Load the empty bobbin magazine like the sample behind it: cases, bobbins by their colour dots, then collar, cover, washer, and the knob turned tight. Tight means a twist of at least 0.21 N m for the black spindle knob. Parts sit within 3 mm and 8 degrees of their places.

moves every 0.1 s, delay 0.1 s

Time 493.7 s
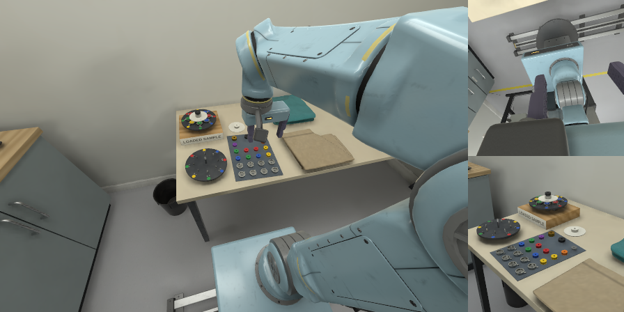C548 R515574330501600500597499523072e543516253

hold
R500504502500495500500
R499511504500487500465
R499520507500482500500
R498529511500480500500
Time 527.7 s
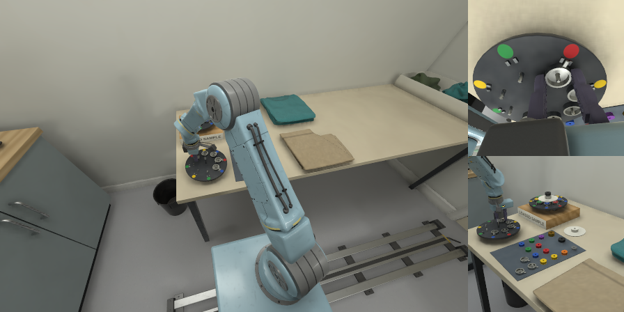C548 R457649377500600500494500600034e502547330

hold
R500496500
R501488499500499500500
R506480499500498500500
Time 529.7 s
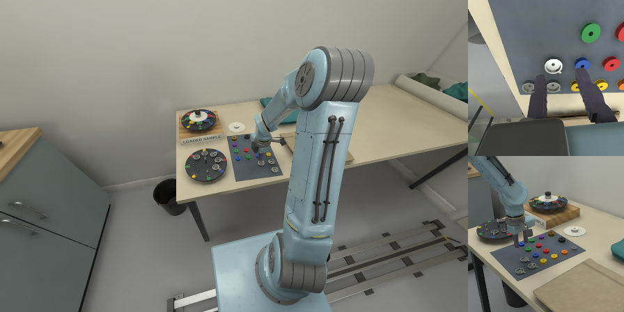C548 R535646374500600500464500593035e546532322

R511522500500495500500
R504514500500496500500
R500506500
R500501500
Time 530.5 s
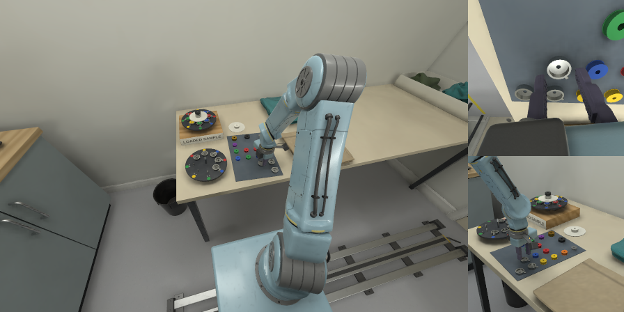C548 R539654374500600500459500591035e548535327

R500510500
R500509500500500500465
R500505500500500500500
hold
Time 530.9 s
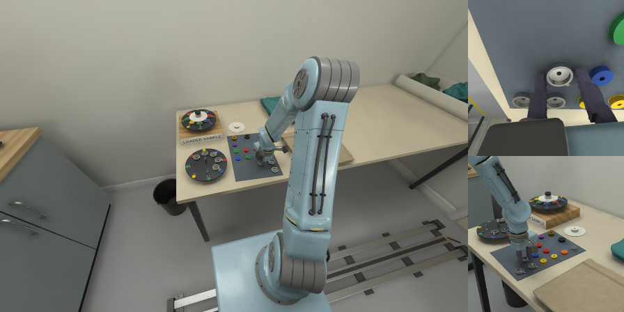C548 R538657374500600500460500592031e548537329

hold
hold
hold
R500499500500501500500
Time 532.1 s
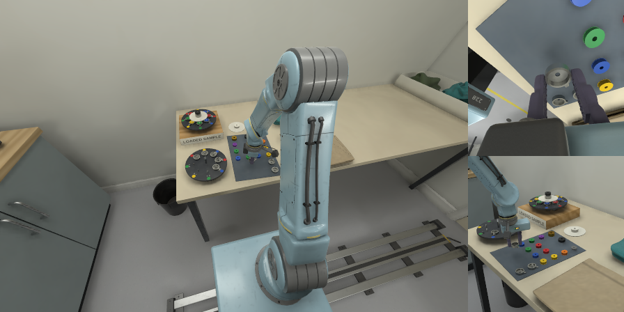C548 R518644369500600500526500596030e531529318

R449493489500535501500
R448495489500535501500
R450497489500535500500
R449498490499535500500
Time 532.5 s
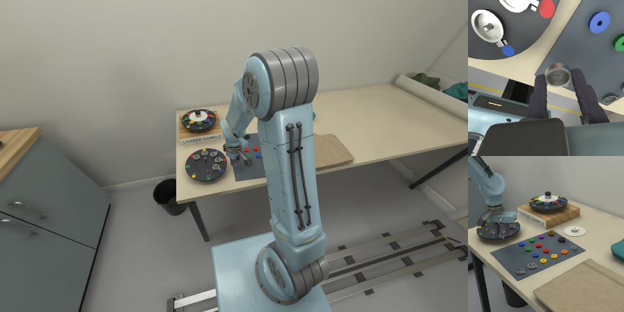C548 R496642364500600500571499570030e517529312

R450499490499535501500
R453500492500536501500
R459502493500535500500
R468502495500534500500
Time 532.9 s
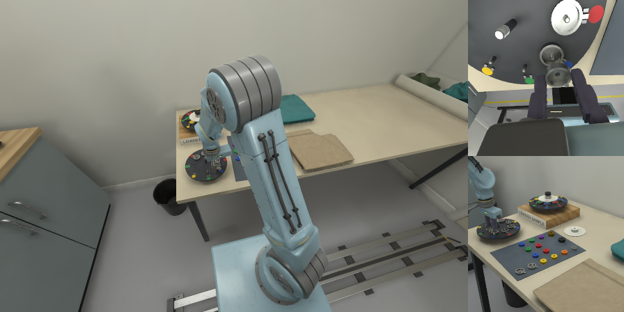C548 R476642360500600500597500524030e503532308

R477504498500535500500
R485504500500533501500e479507493
R493503501500521501500
hold
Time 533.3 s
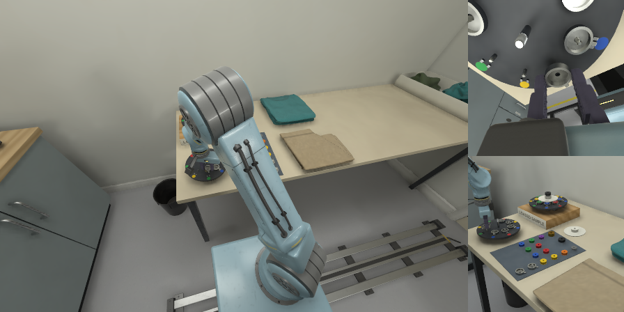C548 R469644359500600500598500481030e495535306

hold
hold
R500503499499499499500
R499506499
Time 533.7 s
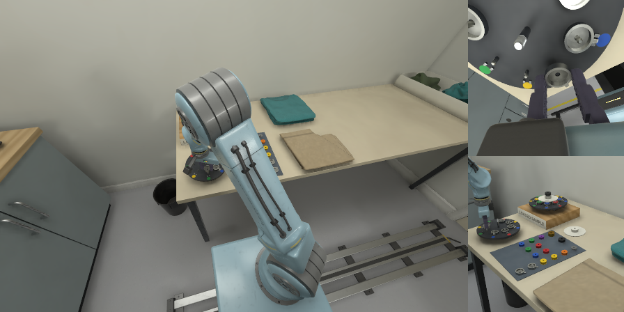C548 R469644359500600500598500480030e494535306

R499509500499500499500
R500510500
R500510500
R500508500
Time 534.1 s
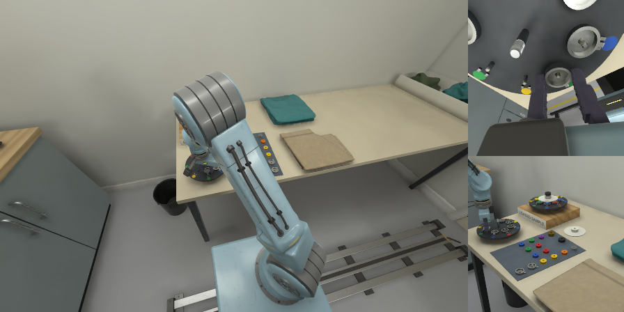C548 R469648359501600499598499480030e492537308

hold
R500501500
hold
hold
R500500500500500500510
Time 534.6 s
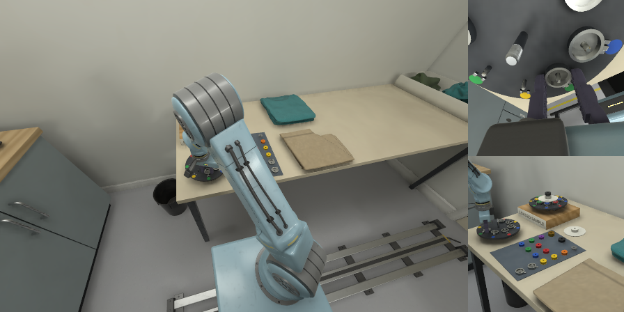C548 R469650359501600499598499480030e492538308

R500500500500500500504
hold
hold
hold
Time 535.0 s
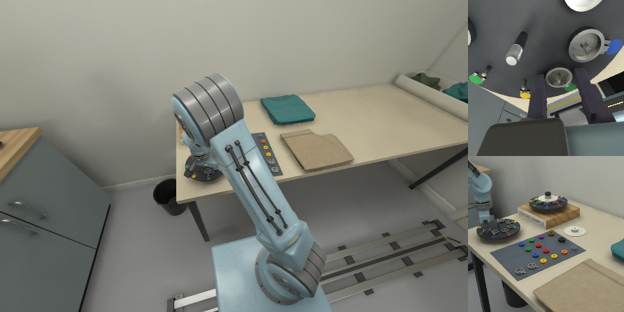C548 R469650359501600499598499480034e492538308

hold
R501496500
R501489500
R510485501500499500500
R525487503500498500500
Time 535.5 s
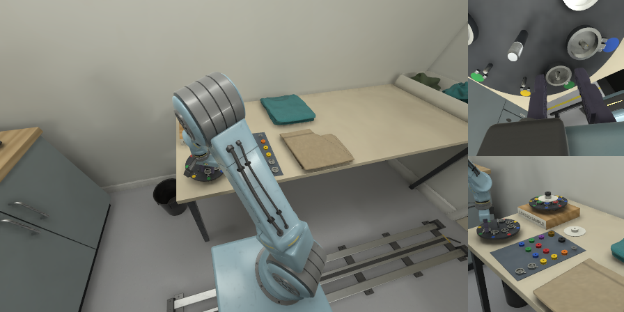C548 R469647359501600499598499481034e494536307

R540491505500499500503
R549494505500499500500
R554496505500498500500
R556498506
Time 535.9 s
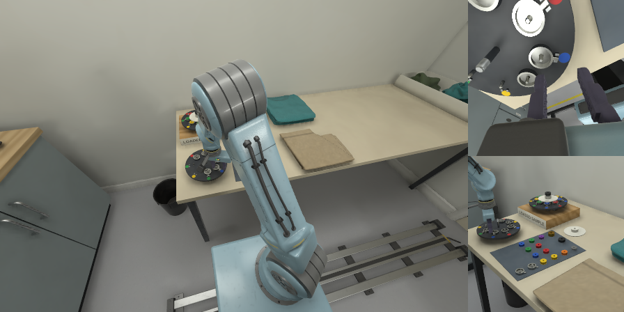C548 R487643361501600499599499483037e506531308

R556500506500499500500
R555501506500499500500
R555503506501498500500
R556504506
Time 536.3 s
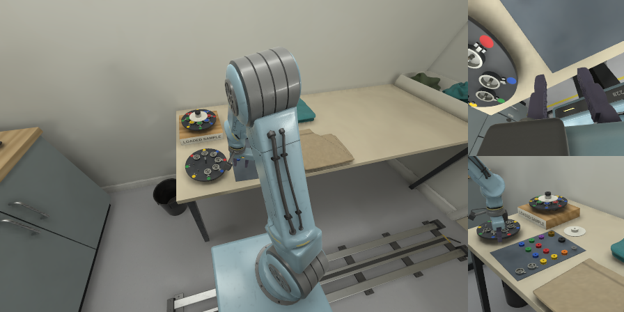C548 R511643364500600499599500485037e518529312

R555506506500499499500
R553508506500499499500
R549511505500498500500
R543513504
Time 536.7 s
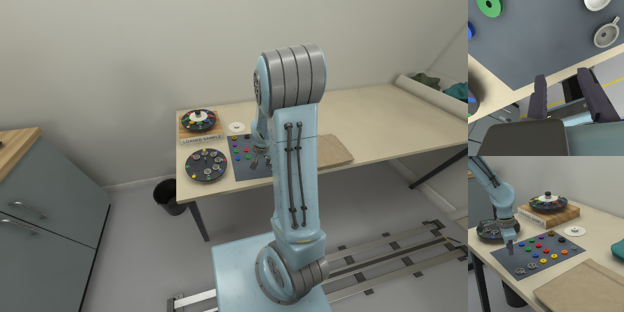C548 R536646367501600500599499487037e529530318

R530515503500499500500
R518515502
R509511501501499499500
R503505500
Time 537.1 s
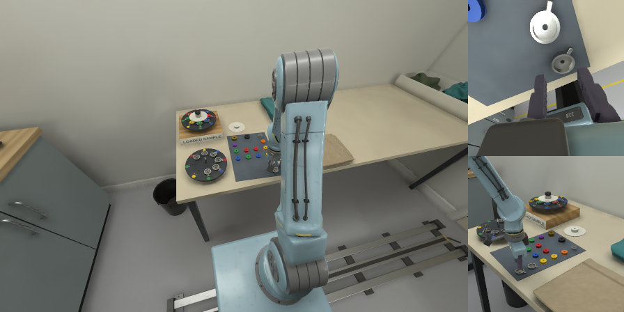C548 R547652368500600500599500489037e534533324

hold
hold
R500505500
R501509500
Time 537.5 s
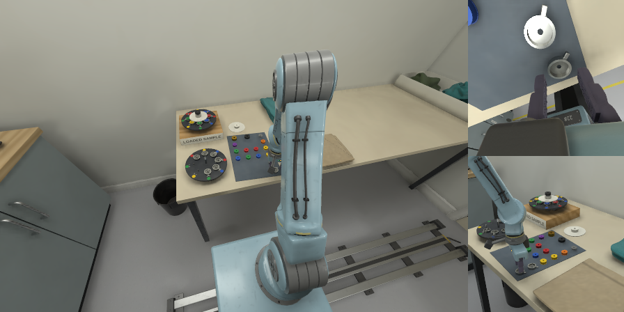C548 R547653368501600500599499490037e534533324

R501510500
R500509500499500500463
R500506500
hold
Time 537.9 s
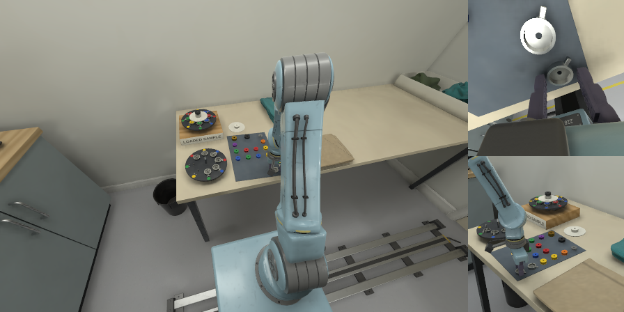C548 R548657368500600499599499490031e535535327

hold
hold
hold
R500499500
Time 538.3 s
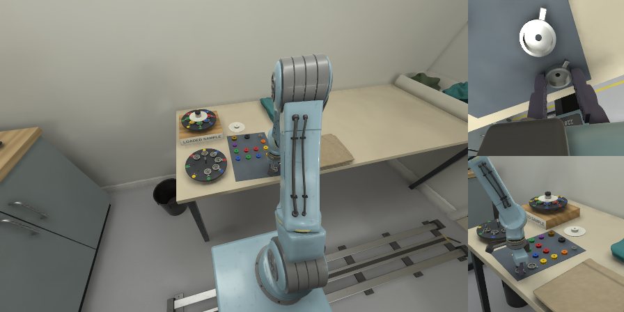C548 R548657368501600499599499490030e535535327

R500493500500497501500
R499486499501492501500
R494477498501483500500
R486472497500475500500
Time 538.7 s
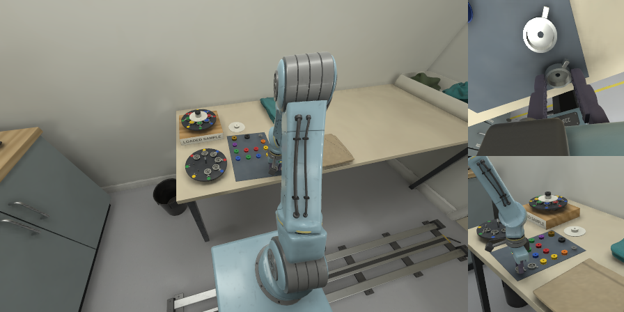C548 R547653367500600500600500498030e536532322

R475469497499471500500
R466471497500471500500
R458475497500470500500
R455481497500470500500
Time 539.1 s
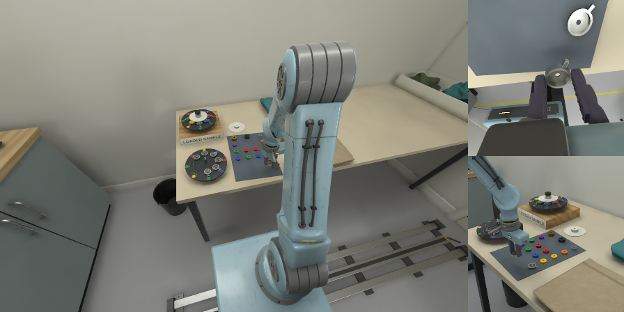C548 R535640366500600500592500540030e533526311

R453485499500470500500
R453488498500471500500
R452491499500470500500
R453494499500471500500
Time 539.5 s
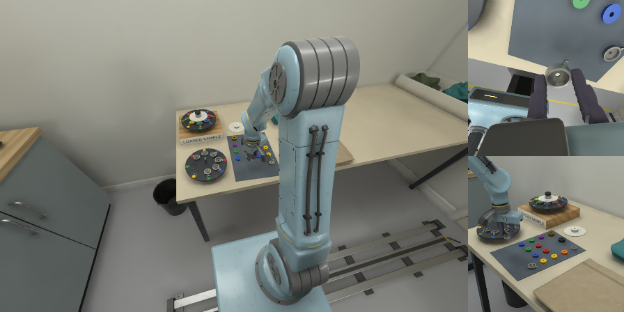C548 R515634365500600500565500576030e528525308

R453496500500471500500
R452497500500471500500
R452500500500471500500
R453502500500471500500e481509509
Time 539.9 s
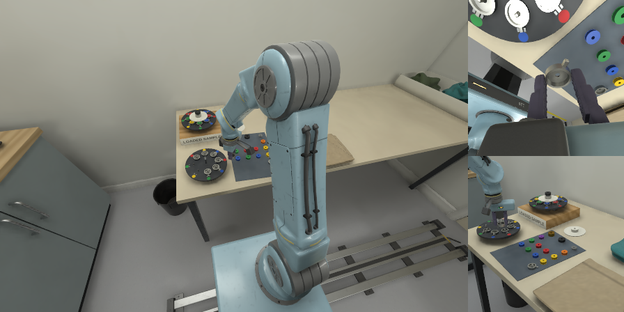C548 R494632365501600500526500597030e522527311

R452503501500470500500e479511511
R452505502500470500500
R454509502500470501500
R457513502500471500500
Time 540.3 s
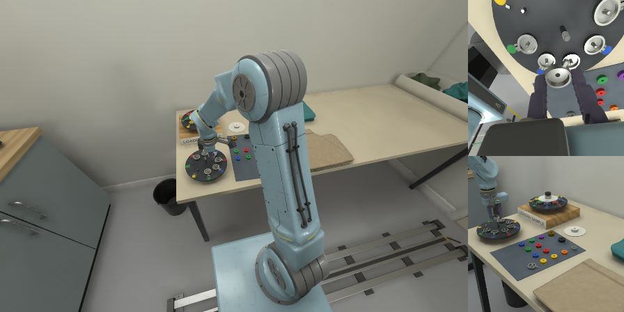C548 R475633366501600500486500599030e515531315

R464515503500471500500
R472517503500470500500
R485517503500470501500
R493515502500473501500
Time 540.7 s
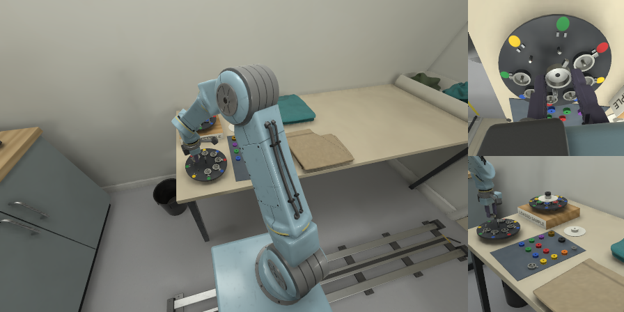C548 R459641367501600500440500580030e508540324

R499508502500483500500
hold
hold
hold
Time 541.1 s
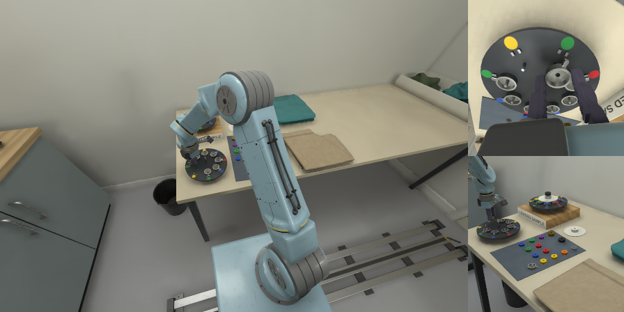C548 R458644367500600500425500566030e508541326

R500503500500501500500
R500505499500502500500
R500508499
R500510500
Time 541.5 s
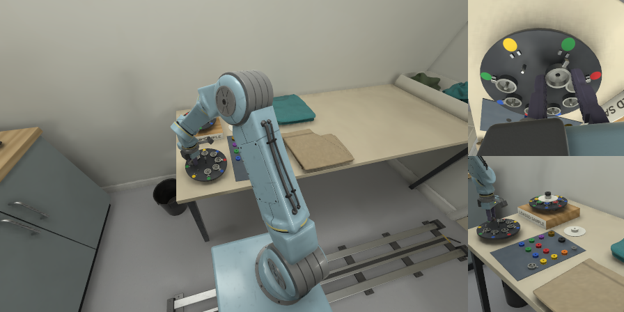C548 R458646367500600500426500567030e507542327

R500510500
R500508500
R500504500
hold
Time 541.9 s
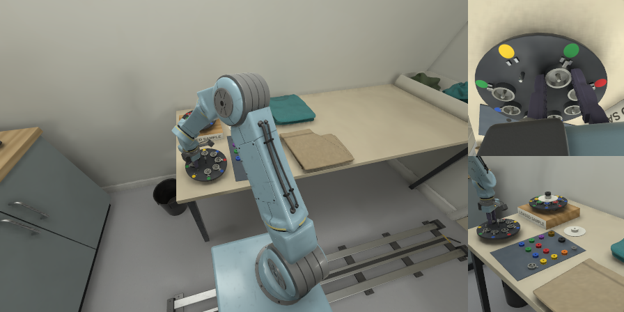C548 R458649367500600500426500567030e506543328

hold
R500500500500500500510
R500500500500500500505
hold
hold
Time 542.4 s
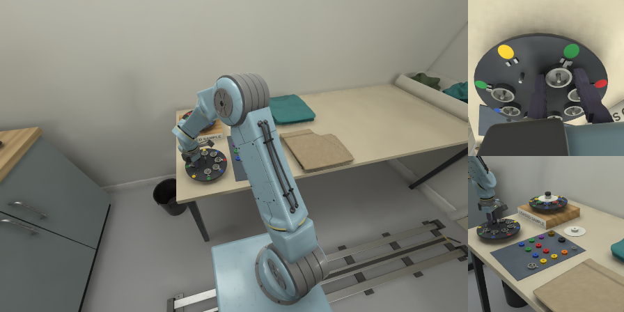C548 R458649367500600500426500567035e506543328

R500499500
R500493500500501500500
R502486499500502500500
R509479500500504500500
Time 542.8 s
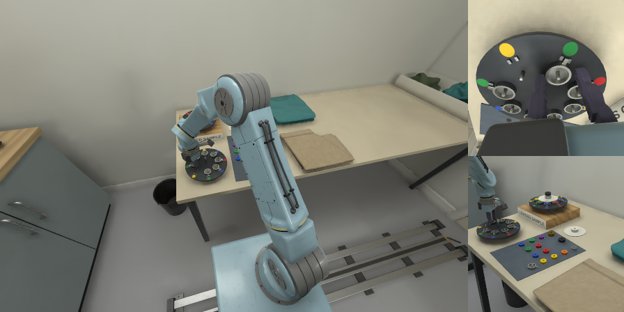C548 R458646367500600500427500568035e507542327

R518475501500507500500
R530476502500508500500
R541480503500508500500
R547485504500508500500
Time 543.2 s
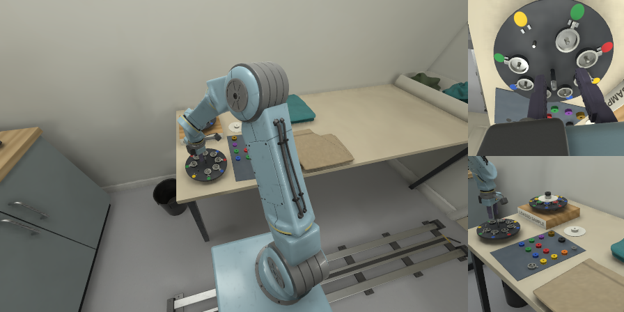C548 R470636368500600501435500576035e516534321

R548489505500508500500
R549492505500508500500
R550495505500508500500
R551498504499509500500
